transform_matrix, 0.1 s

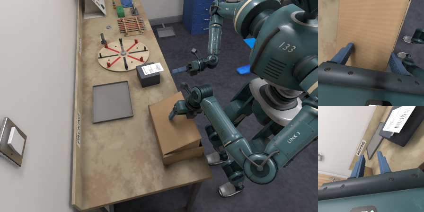R 367 -297 122, 99 -4 -16, -15 -66 -74, 32. L 421 -10 114, 25 -26 -93, -97 -2 -25, 88. Base. Camera 628 501 849, -13 -62 -77, -97 23 -2
right matrix: 0.074 -0.147 0.986 0.367 -0.752 -0.658 -0.041 -0.297 0.656 -0.738 -0.159 0.122; gripper: 0.032
left matrix: -0.045 -0.968 0.246 0.421 -0.965 -0.021 -0.260 -0.010 0.257 -0.249 -0.934 0.114; gripper: 0.088
base: 0.000 0.000 0.000

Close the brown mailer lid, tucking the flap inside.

right matrix: 0.098 -0.205 0.974 0.370 -0.827 -0.561 -0.036 -0.317 0.554 -0.802 -0.225 0.125; gripper: 0.033
left matrix: -0.032 -0.991 0.129 0.410 -0.964 -0.004 -0.267 -0.009 0.265 -0.133 -0.955 0.109; gripper: 0.099
